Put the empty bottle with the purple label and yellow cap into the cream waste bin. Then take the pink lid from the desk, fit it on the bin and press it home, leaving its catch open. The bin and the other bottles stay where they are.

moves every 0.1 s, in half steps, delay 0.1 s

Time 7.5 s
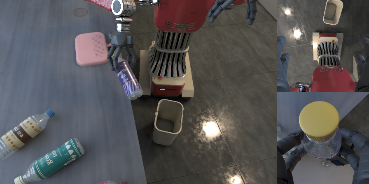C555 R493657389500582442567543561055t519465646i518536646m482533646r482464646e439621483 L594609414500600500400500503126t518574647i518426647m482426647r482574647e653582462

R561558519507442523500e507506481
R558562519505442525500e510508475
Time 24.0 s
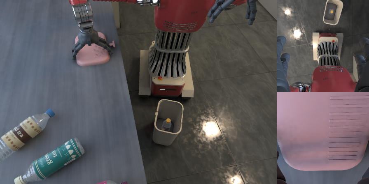C555 R449679429500600500597500524126t519409635i518592634m482594634r482408634e428639506 L594609414500600500400500503126t518574647i518426647m482426647r482574647e652582462

Rt500504503i500496503m500495503r500504503
Rt500505503i500496503m500495503r500504503
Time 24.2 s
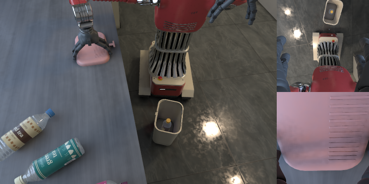C555 R449679429500600500597500524126t519410637i518589637m482591635r482411637e428639506 L594609414500600500400500503126t518574647i518426647m482426647r482574647e652582462

Rt500505503i500495503m500494504r500505503
Rt500504503i500498501r500505503
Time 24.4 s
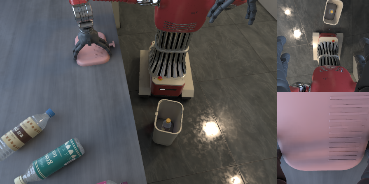C555 R449679429500600500597500524126t519413639i518587638m482588638r482413639e428639506 L594609414500600500400500503126t518574647i518426647m482426647r482574647e652582462

Rt500499499i500499500m500501499r500501500
Rt500511505i500480508m500482507r500519508
Rt500525508i500458512m500461511r500540511
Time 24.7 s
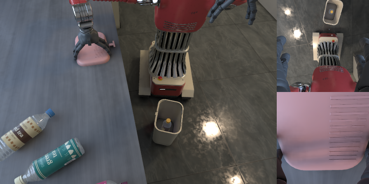C555 R449679429500600500597500524126t519414639i518587638m482587638r482414639e428639506 L594609414500600500400500503126t518574647i518426647m482426647r482574647e652582462

Rt500537510i500441510m500443510r500558510
Rr500558509
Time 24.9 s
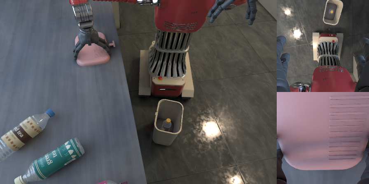C555 R449678429500600500597500524126t519416640i518585640m482584639r482416640e428639506 L594609414500600500400500503126t518574647i518426647m482426647r482574647e652582462

hold
Ri500443509m500446509
hold
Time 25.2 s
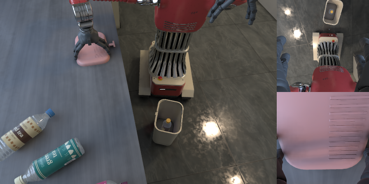C555 R449678429500600500597500524126t519417641i518584640m482584640r482417640e428639506 L594609414500600500400500503126t518574647i518426647m482426647r482574647e652582462

hold
R498478501499500498500
R497454503497500500500
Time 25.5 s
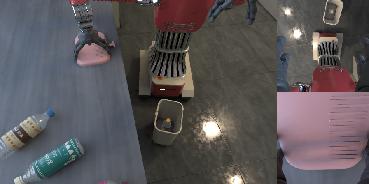C555 R449678429500600500597500524126t519417641i518584640m482584640r482417640e428639506 L594609414500600500400500503126t518574647i518426647m482426647r482574647e652582462

R506446500496496501500
R519454497497490500500
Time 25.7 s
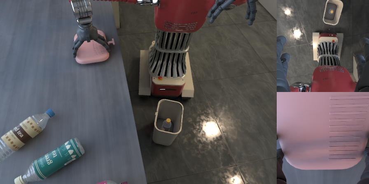C555 R449672429500600499597500525126t519417641i518584640m482584640r482417640e428638505 L594609413500600500400500503126t518574647i518426647m482426647r482574647e652582462

R543470489497482500500
R568486487497474503500
